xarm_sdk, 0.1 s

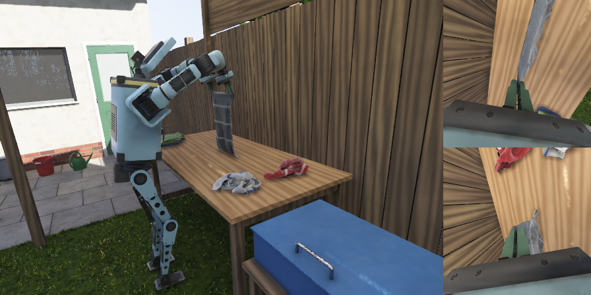R 552 -157 659, 31 -18 -93, -95 0 -32, 4. L 551 107 660, 31 0 -95, -95 1 -31, 4. Base. Camera -303 -1576 776, 45 85 -28, 87 -49 -6
right.set_servo_cartesian([551.5, -157.5, 658.8, -161.3, -9.6, -93.4])
right.set_gripper_position(30)
left.set_servo_cartesian([550.8, 107.4, 659.7, -162.1, 0.0, -90.6])
left.set_gripper_position(34)
base.move(0.0, 0.0, 0.0)

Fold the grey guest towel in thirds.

right.set_servo_cartesian([533.6, -157.2, 649.5, -162.7, -9.6, -93.4])
left.set_servo_cartesian([532.6, 107.9, 650.1, -163.6, 0.2, -90.6])
left.set_gripper_position(29)
